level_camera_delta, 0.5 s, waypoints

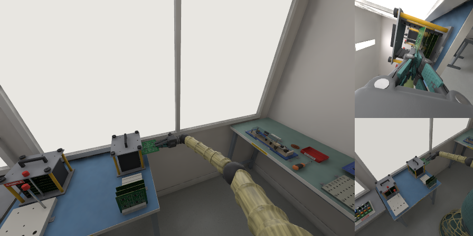R -154 655 777, -93 -2 -36, -1 100 -1, 1. Base. Camera 1614, 0 48 88, 100 0 0

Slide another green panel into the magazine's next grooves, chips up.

R477501492500500500499 B500500500
